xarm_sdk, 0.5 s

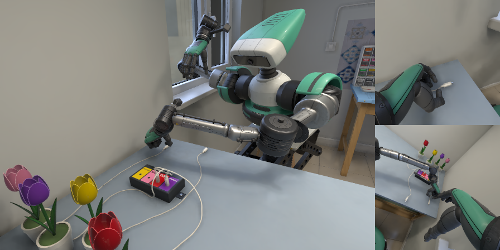R 366 -163 296, 0 0 -100, 96 29 0, 96, tips 15 -12 123, 21 106 124, 4 106 125, -13 107 122, -28 104 102. L 572 -141 35, -39 -20 -90, -47 88 1, 10, tips 18 -29 107, 18 -65 108, 6 -44 74, -10 -40 66, -21 -39 60. Base. Camera 862 532 420, -48 -79 -38, -84 54 -6
right.set_servo_cartesian([365.8, -162.9, 295.9, -179.9, 0.0, 106.9])
right.set_gripper_position(850)
right.move_thumb(14.9, -12.0, 123.1)
right.move_index(21.1, 105.6, 124.2)
right.move_middle(3.9, 106.3, 125.3)
right.move_ring(-12.6, 106.7, 121.6)
right.move_little(-28.1, 104.4, 102.2)
left.set_servo_cartesian([571.5, -141.3, 34.9, 179.5, -25.7, -152.0])
left.set_gripper_position(89)
left.move_thumb(17.7, -29.3, 106.5)
left.move_index(17.6, -65.0, 107.6)
left.move_middle(6.5, -43.8, 73.8)
left.move_ring(-9.7, -39.9, 66.1)
left.move_little(-21.4, -38.8, 59.6)
base.move(0.0, 0.0, 0.0)

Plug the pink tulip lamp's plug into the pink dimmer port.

right.set_servo_cartesian([365.6, -162.9, 296.0, -179.9, 0.0, 106.9])
left.set_servo_cartesian([568.8, -143.2, 30.7, 180.0, -27.6, -153.0])
left.set_gripper_position(90)
left.move_index(17.6, -64.9, 107.5)
left.move_middle(6.4, -43.9, 74.0)
left.move_ring(-9.7, -39.8, 66.1)
left.move_little(-21.2, -38.8, 59.6)
base.move(-0.1, -0.1, 0.0)
